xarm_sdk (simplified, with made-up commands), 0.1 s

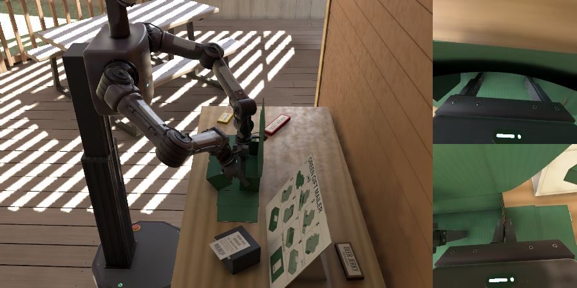R 505 -137 853, 55 -1 -84, -2 -100 0, 3. L 495 25 815, 1 0 -100, -2 -100 0, 90. Base. Camera 468 -1478 1950, -5 83 -56, 100 4 -2
right.set_servo_cartesian([504.6, -136.7, 852.8, -179.9, -33.2, -1.3])
right.set_gripper_position(19)
left.set_servo_cartesian([495.4, 25.1, 814.9, 179.9, -0.4, -1.2])
left.set_gripper_position(692)
base.move(0.0, 0.0, 0.0)

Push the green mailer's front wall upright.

right.set_servo_cartesian([501.7, -138.2, 844.1, -180.0, -32.9, -1.4])
right.set_gripper_position(35)
left.set_servo_cartesian([482.3, 22.8, 845.7, 180.0, -0.2, -0.7])
left.set_gripper_position(383)
base.move(0.0, 0.1, 0.0)
